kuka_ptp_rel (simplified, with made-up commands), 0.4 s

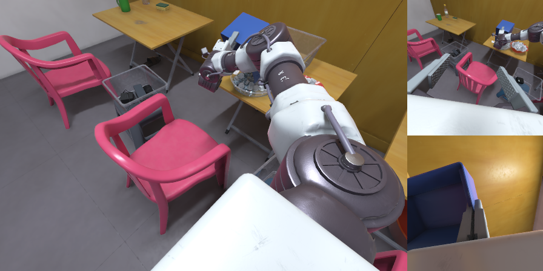R joints 87 54 -127 65 -37 -101 63, 559 -705 780, 20 -89 42, 7 44 90, 2. L joints 85 52 -36 135 -65 3 -68, 463 61 952, 46 -81 -36, -89 -43 -15, 104. Torso joints 411. Camera 108 -56 1116, 44 -45 -78, -71 -70 0

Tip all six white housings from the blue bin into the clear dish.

R: PTP_REL {A1 4.81, A2 3.75, A3 1.87, A4 5.88, A5 -2.36, A6 2.02, A7 -1.20}
R: GRIP(0.0)
L: PTP_REL {A1 0.00, A2 0.04, A3 0.02, A4 0.07, A5 0.02, A6 0.01, A7 0.05}
